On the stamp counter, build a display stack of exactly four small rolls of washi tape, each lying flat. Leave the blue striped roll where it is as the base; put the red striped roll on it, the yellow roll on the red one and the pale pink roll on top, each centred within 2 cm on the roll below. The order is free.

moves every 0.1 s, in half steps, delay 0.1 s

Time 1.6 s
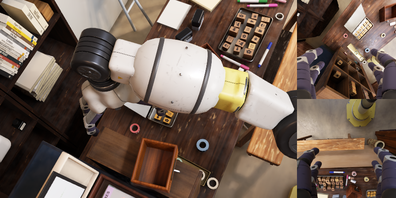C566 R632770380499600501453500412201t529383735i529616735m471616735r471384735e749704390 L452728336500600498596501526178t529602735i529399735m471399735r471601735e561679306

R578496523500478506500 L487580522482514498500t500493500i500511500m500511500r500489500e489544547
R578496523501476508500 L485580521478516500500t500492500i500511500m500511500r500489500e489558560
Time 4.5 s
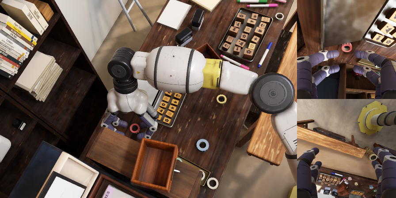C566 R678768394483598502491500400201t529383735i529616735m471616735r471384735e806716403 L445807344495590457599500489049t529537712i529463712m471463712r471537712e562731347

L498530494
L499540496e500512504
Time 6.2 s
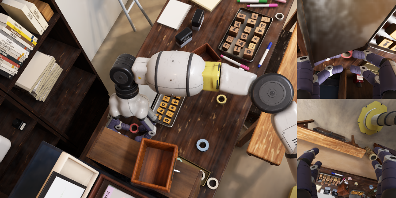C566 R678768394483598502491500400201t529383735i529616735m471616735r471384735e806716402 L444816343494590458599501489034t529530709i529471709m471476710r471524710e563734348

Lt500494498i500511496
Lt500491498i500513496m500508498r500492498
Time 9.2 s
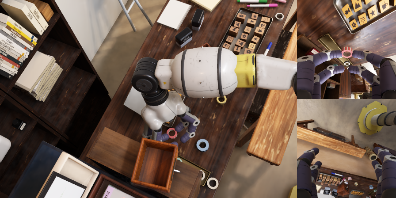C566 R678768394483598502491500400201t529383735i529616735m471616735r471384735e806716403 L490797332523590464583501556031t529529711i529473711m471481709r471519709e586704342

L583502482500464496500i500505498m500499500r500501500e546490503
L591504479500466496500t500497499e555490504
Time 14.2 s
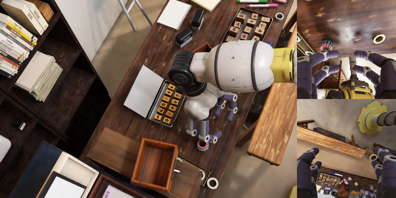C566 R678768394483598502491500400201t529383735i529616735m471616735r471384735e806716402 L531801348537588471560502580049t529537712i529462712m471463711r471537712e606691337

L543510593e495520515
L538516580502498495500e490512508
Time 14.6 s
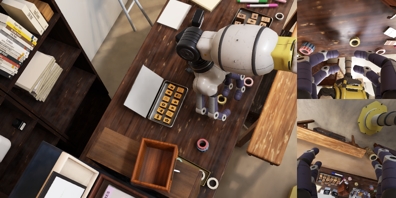C566 R678768394483598502491500400201t529383735i529616735m471616735r471384735e806716402 L541802370539586469559502581049t529537712i529462712m471463711r471537712e606696341

L507522517
L502512506
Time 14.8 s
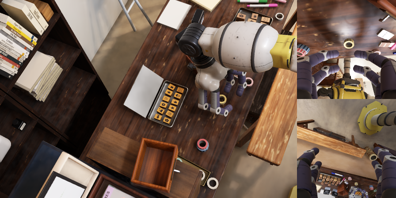C566 R678768394483598502491500400201t529383735i529616735m471616735r471384735e806716402 L543805373540586469559502581049t529537712i529462712m471463711r471537712e606697342

hold
L499502498
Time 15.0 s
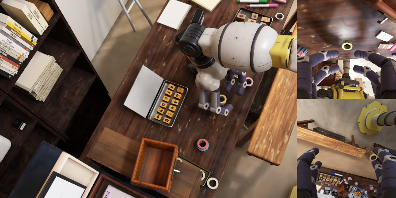C566 R678768394483598502491500400201t529383735i529616735m471616735r471384735e806716402 L543806373540586470559501581049t529537712i529462712m471463711r471537712e605697342

hold
hold
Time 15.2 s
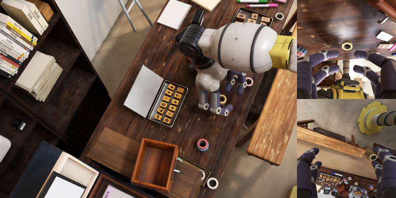C566 R678768394483598502491500400201t529383735i529616735m471616735r471384735e806716402 L543806373541586470558500581049t529537712i529462712m471463711r471537712e605697341

L500500500
hold
hold
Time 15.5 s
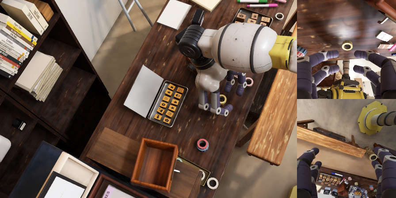C566 R678768394483598502491500400201t529383735i529616735m471616735r471384735e806716402 L543806373541587471558500581049t529537712i529462712m471463711r471537712e605697341

L500506500
L500512500
L501524502
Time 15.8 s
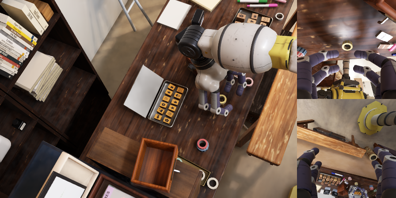C566 R678768394483598502491500400201t529383735i529616735m471616735r471384735e806716403 L543807373541587471558500581049t529537712i529462712m471463711r471537712e605697342

L501536502e495512509
L501536502e494510507
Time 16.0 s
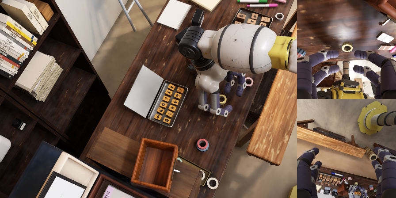C566 R678768394483598502491500400201t529383735i529616735m471616735r471384735e806716403 L543809373541587471558500581049t529537712i529462712m471463711r471537712e605698342

L500526500
L500514500
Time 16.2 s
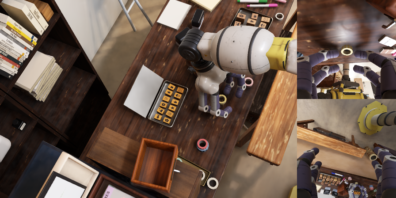C566 R678768394483598502491500400201t529383735i529616735m471616735r471384735e806716402 L543813374541586470558500581049t529537712i529462712m471463711r471537712e604700343

L501508502
hold
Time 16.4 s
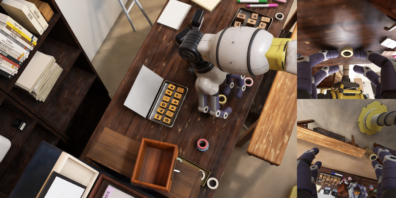C566 R678768394483598502491500400201t529383735i529616735m471616735r471384735e806716403 L543814373541587471558500581049t529537712i529463711m471463711r471537712e605700344

hold
hold
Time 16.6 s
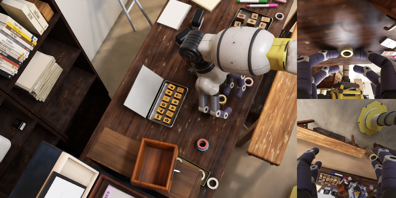C566 R678768394483598502491500400201t529383735i529616735m471616735r471384735e806716403 L543814373540587471558500581049t529537711i529462711m471463711r471537712e605700344

Lt500492499i500508500m500507499r500493499
Lt500487499i500513500m500512499r500488499
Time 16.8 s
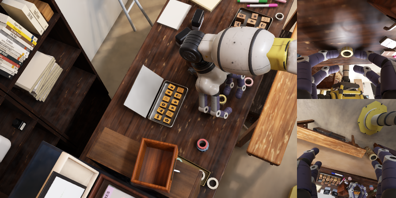C566 R678768394483598502491500400201t529383735i529616735m471616735r471384735e806716403 L543814373540587471558500581049t529537711i529462711m471463711r471537712e605700344

hold
Lt500504500i500499500m500505500
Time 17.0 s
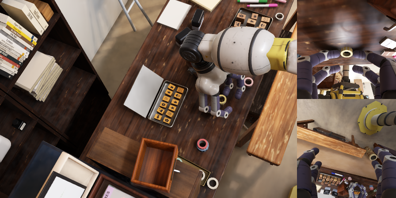C566 R678768394483598502491500400201t529383735i529616735m471616735r471384735e806716403 L543814374540587471558501581035t529529711i529468711m471471711r471529711e605700344

Lt500504499i500502499r500500499
Lt500499498i500507497m500504498r500496498
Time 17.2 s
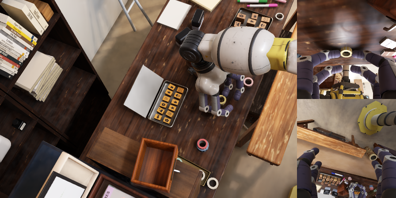C566 R678768394483598502491500400201t529383735i529616735m471616735r471384735e806716403 L543814374540587471558501581036t529530712i529468711m471474710r471526711e605700344

Lt500494497i500512496m500510495r500491495
Lt500492497i500514495m500512494r500488494
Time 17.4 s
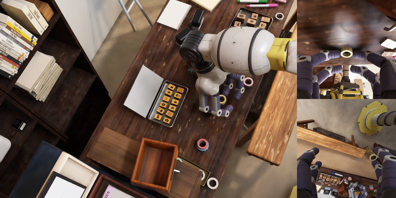C566 R678768394483598502491500400201t529383735i529616735m471616735r471384735e806716403 L543815374540587471558500581037t529532710i529469710m471474710r471526710e605700344

L500504500
Lt500489497i500515495m500507498r500493498
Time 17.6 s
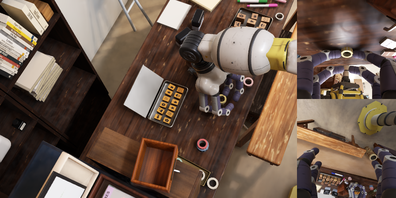C566 R678768394483598502491500400201t529383735i529616735m471616735r471384735e806716402 L543815374540587471558500581034t529531709i529471709m471482706r471518706e605700344

hold
Lr500497500
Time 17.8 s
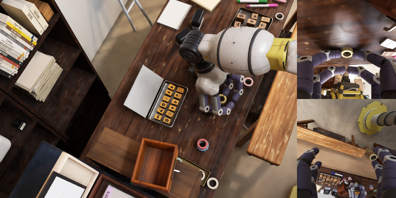C566 R678768394483598502491500400201t529383735i529616735m471616735r471384735e806716402 L543815374540587471558500581033t529530710i529472709m471487704r471513704e605700344

hold
L499502498t500492497i500513496m500498501r500501501
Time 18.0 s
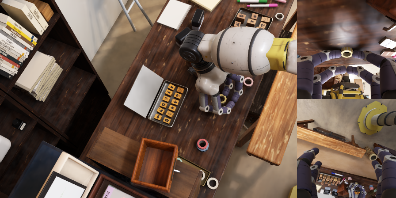C566 R678768394483598502491500400201t529383735i529616735m471616735r471384735e806716402 L543815374540587471558500581033t529530710i529471710m471488705r471512704e605700344

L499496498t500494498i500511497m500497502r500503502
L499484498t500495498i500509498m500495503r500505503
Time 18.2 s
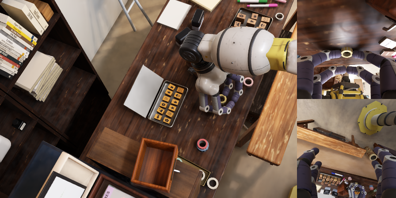C566 R678768394483598502491500400201t529383735i529616735m471616735r471384735e806716402 L543815374540587471558500581032t529530710i529471710m471488705r471512705e605700344

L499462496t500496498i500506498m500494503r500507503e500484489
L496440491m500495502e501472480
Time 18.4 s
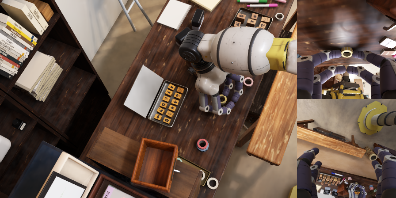C566 R678768394483598502491500400201t529383735i529616735m471616735r471384735e806716403 L543813374541587471558500581033t529530711i529471711m471485706r471514706e605700343

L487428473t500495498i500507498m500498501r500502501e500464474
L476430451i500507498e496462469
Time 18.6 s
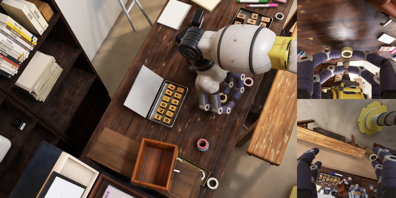C566 R678768394483598502491500400201t529383735i529616735m471616735r471384735e806716402 L542805372540587471558500581032t529530711i529472711m471481708r471519708e606695340

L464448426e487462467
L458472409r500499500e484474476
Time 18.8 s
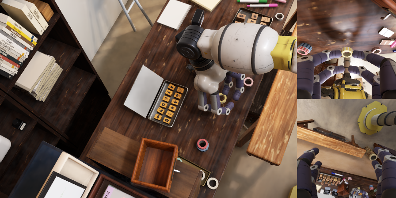C566 R678768394483598502491500400201t529383735i529616735m471616735r471384735e806717403 L539798366540587471558500581031t529530711i529473711m471481708r471519708e605690336

L453490403e492496497
L451498399
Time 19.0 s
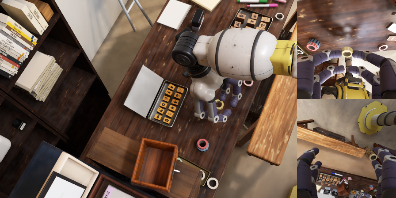C566 R678768394482598502491500400201t529383735i529616735m471616735r471384735e806716403 L536796358540587472558499581031t529530711i529473711m471481708r471518708e604689335

L453502398
L453504403e470488484
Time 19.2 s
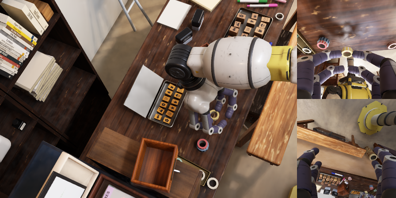C566 R678768394482598502491500400201t529383735i529616735m471616735r471384735e806716403 L530795348541587473558498582031t529530711i529473711m471481708r471518708e603688334

L457508412496500501500e474498495
L465514428e488522518
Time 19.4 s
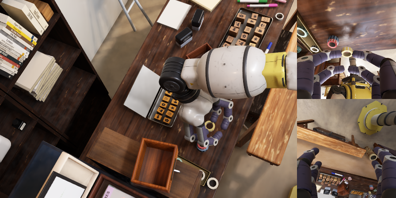C566 R678768394482598502491500400201t529383735i529616735m471616735r471384735e806716403 L525796337541587473558498582031t529530711i529473711m471481708r471518708e599687332

L480520454t500496498i500505498r500501500e496528523
L489524477m500499500
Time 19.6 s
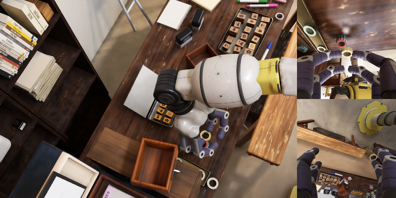C566 R678768394482598502491500400201t529383735i529616735m471616735r471384735e806716403 L521797329542587473557498582031t529530711i529473711m471481708r471518708e597688333

L494516491
L499510498t500497498i500504498
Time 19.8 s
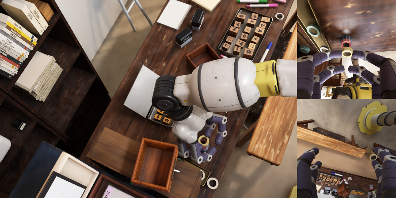C566 R678768394483598502491500400201t529383735i529616735m471616735r471384735e806716402 L520799326542587473557498582031t529530711i529473711m471481708r471518708e596690334

L501504502m500499500r500501500
Lt500498499i500503499m500498501r500503501
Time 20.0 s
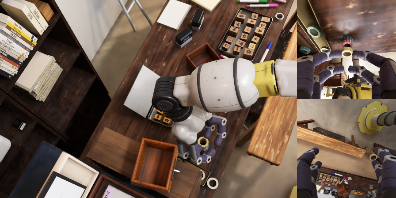C566 R678768394483598502491500400201t529383735i529616735m471616735r471384735e806716402 L520800325541587472558499582032t529530711i529472711m471481708r471519708e596690335

Lt500497499r500502501
Li500504499
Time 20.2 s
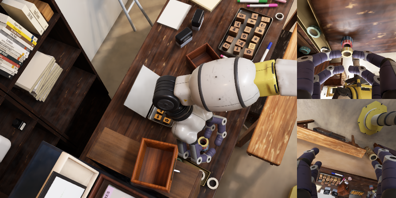C566 R678768394483598502491500400201t529383735i529616735m471616735r471384735e806716402 L520801326541587471558500582032t529530711i529472711m471480709r471520708e597691335

L500502500i500505498m500501500r500499500
L500508500
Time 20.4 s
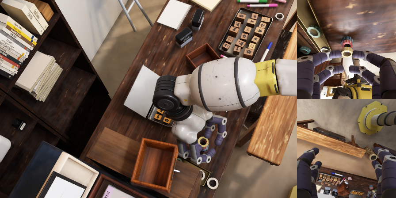C566 R678768394483598502491500400201t529383735i529616735m471616735r471384735e806716402 L520801326541587471558500582032t529530711i529472711m471479709r471521709e597691335

L498516501
L499524503
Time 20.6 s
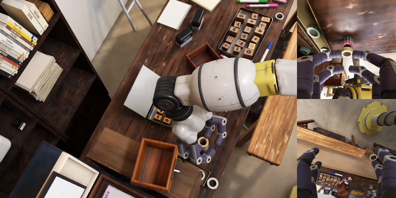C566 R678768394483598502491500400201t529383735i529616735m471616735r471384735e806716403 L520802326541587471558500582032t529530711i529472711m471480709r471520709e597691335

L498524501e493506505
L500518500e494502500
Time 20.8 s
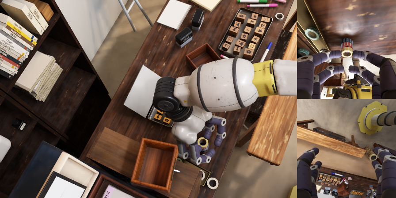C566 R678768394483598502491500400201t529383735i529616735m471616735r471384735e806716402 L520804326541587471558500582032t529530711i529472711m471480709r471520709e596692336

L500508500t500496498
Lt500497498m500499500
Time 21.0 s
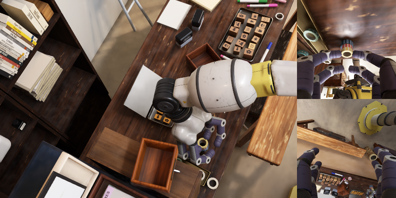C566 R678768394483598502491500400201t529383735i529616735m471616735r471384735e806716403 L520806326541586471558500582032t529530711i529472710m471480709r471520709e595693336

L500502500t500496498m500500499
Li500506498m500502499r500498499
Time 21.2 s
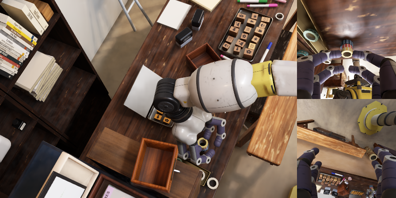C566 R678768394483598502491500400201t529383735i529616735m471616735r471384735e806716402 L520806326541587471558500582031t529530710i529473710m471480708r471519709e595693336

Lt500495498i500507498m500503499r500497499
Lt500494497i500509496m500504498r500496498
Lt500496498i500506498m500502499r500498499
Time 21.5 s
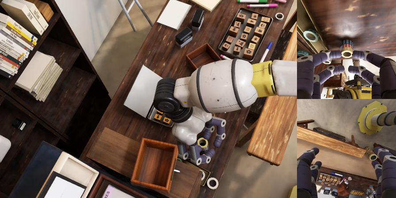C566 R678768394483598502491500400201t529383735i529616735m471616735r471384735e806716402 L520806326541587471558500582031t529529710i529473710m471482708r471518708e595693336

Lt500499500i500501500m500499501r500501501
Lt500502500i500498500m500496501r500504501
Lt500504500i500496500m500494501r500506501
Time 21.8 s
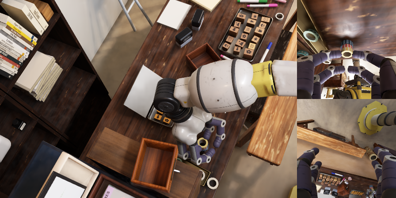C566 R678768394483598502491500400201t529383735i529616735m471616735r471384735e806716402 L520806326541587471558500582031t529530710i529473710m471483707r471517707e595693336

Lt500506500i500493500m500489501r500511501
Lt500509505i500489506m500484503r500516503
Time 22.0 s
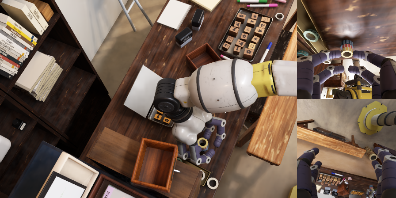C566 R678768394483598502491500400201t529383735i529616735m471616735r471384735e806716402 L520806326541587471558500582035t529532710i529471710m471480708r471520708e595693336

Lt500504502i500494502r500514503
Lt500501500m500492502
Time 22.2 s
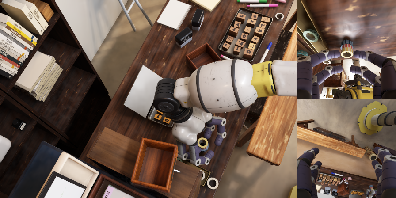C566 R678768394483598502491500400201t529383735i529616735m471616735r471384735e806716402 L520806326541587471558500582046t529537712i529465712m471472709r471528709e595693336

Lm500496501
Li500500499
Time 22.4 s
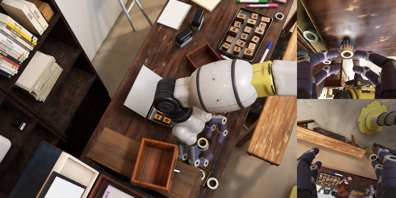C566 R678768394483598502491500400201t529383735i529616735m471616735r471384735e806716402 L520806326541587471558500582050t529538713i529463713m471465711r471536711e595693336

hold
Lr500501500
hold
L500496500
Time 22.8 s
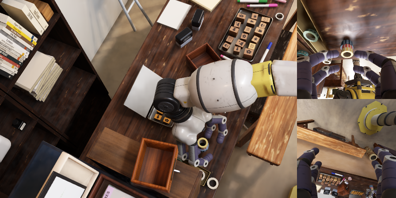C566 R678768394483598502491500400201t529383735i529616735m471616735r471384735e806716402 L520806326541587471558500582049t529538712i529463712m471463711r471537711e595693336

L500486500
L505474507
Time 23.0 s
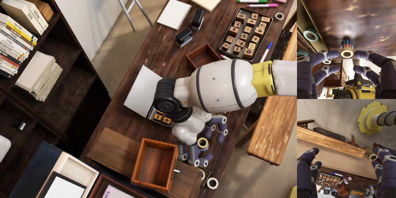C566 R678768394483598502491500400201t529383735i529616735m471616735r471384735e806716402 L520805326541587471558500582049t529538712i529463712m471463711r471537711e595693336

L517462521e521488494
L531458541e533488498
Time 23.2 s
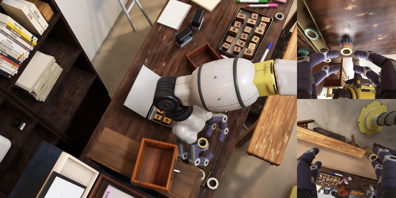C566 R678768394483598502491500400201t529383735i529616735m471616735r471384735e806716403 L520802327541587471558500582049t529538712i529463712m471463711r471537711e596692336

L549468564499500498500e542500507
L561486579499500496500e538504509
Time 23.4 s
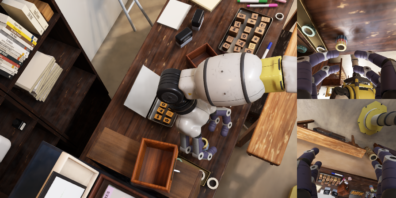C566 R678768394483598502491500400201t529383735i529616735m471616735r471384735e806716403 L525797332540587471558500582049t529538712i529463712m471463711r471537711e600690336

L566500586495498493500e520494496
L566502586494496491500e502488488
